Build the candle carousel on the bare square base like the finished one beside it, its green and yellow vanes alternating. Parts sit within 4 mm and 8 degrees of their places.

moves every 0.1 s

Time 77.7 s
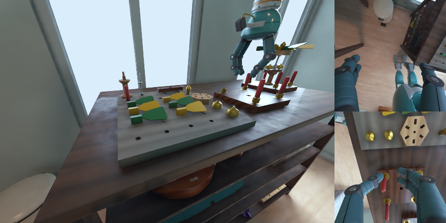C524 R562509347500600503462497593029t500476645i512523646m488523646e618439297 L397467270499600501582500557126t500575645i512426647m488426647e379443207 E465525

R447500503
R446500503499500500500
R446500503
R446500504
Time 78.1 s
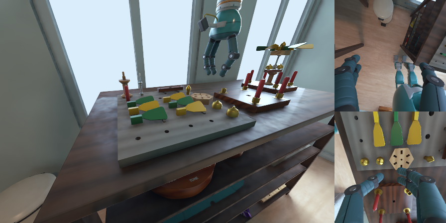C524 R539509349501600502462499593029t500476645i512523646m488523646e605444315 L397467270499600501582500557126t500575645i512426647m488426647e379443207 E465525

R446500504e460508534
R446500503
R446500503
R447500503499500500500
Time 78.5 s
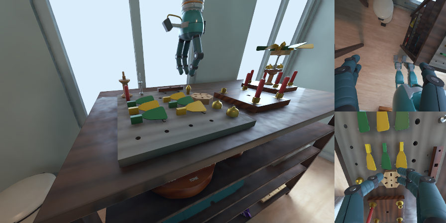C524 R515509350500600502462499593029t500476645i512523646m488523646e587447329 L397467270499600501582500557126t500575645i512426647m488426647e379443207 E465525

R446500504
R446500504
R446500503
R447500503
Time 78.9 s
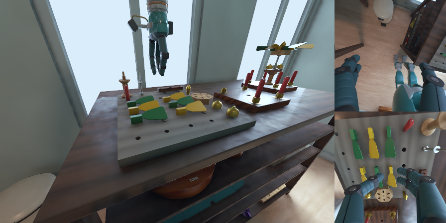C524 R491509352501600500462500593029t500476645i512523646m488523646e565451337 L397467270499600501582500557126t500575645i512426647m488426647e379443207 E465525

R447502503500500501500e449502504
R447505503
R450508503
R465515502500500500500
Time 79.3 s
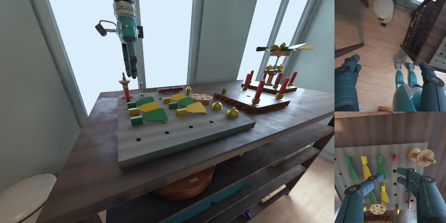C524 R469512353500600500462500593029t500476645i512523646m488523646e542454337 L397468270499600501582500557126t500575645i512426647m488426647e379444206 E465525

R480516502
R493511501
hold
R500500500
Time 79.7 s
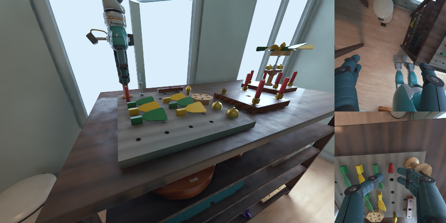C524 R463516353500600500462500593029t500476645i512523646m488523646e536457337 L398468270499600501582500557126t500575645i512426647m488426647e379444206 E465525

hold
hold
hold
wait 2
R501507500t500505500i500496500m500495500
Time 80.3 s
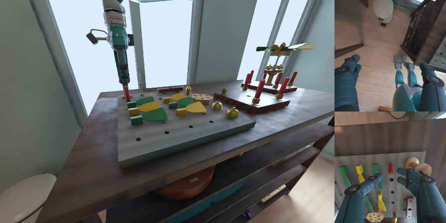C524 R463516353500600500462500593029t500476645i512523646m488523646e536457337 L398468270499600501582500557126t500575645i512426647m488426647e379444206 E465525

R501515499
R501521499i500496500
R500522500t500505500i500496500m500495500
R500519500t500504500i500496500m500495500
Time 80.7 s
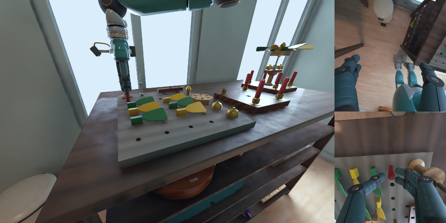C524 R464525353500600500462500593018t500482645i512518646m488517646e537461337 L398468270499600501582500557126t500575645i512426647m488426647e379444206 E465525

R500512500t500504500i500496500
R500506500t500505500i500496500m500495500
Ri500496500m500495500
Rt500504500i500496500m500495500
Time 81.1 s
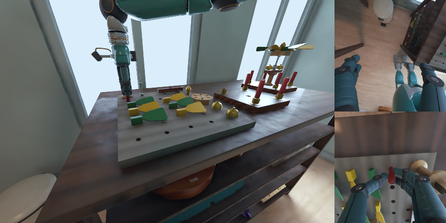C524 R464528353500600500462500593008t500487645i512514646m488512647e537463337 L398468270499600501582500557126t500575645i512426647m488426647e379444206 E465525

Rt500505500i500496500m500495500
Rt500499500i500495500m500498500
Rt500503498i500498499m500498499
Rt500507496i500495497m500495497
